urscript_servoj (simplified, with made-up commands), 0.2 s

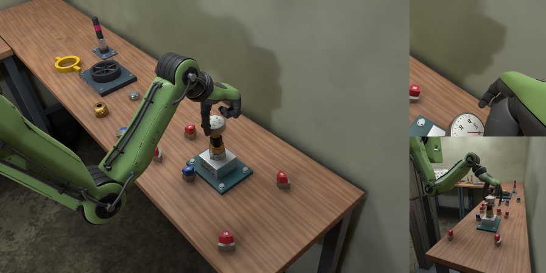R joints 18 6 109 -90 8, 550 -204 1015, 0 -1 -100, 99 -15 0, 52, tips 10 0 124, 15 90 125, 6 44 74, -10 41 66. Torso joints 833. Camera 56 -713 1598, 49 57 -66, 70 -70 -9
servoj([0.3067, 0.1088, 1.9096, -1.5754, 0.1472])
rq_move(117)
set_thumb([0.010, 0.000, 0.124])
set_index([0.015, 0.090, 0.125])
set_middle([0.006, 0.044, 0.074])
set_ring([-0.010, 0.041, 0.066])
set_torso([0.833])

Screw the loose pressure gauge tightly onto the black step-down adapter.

servoj([0.3419, 0.0501, 1.8535, -1.5547, 0.1387])
rq_move(125)
set_thumb([0.017, 0.003, 0.124])
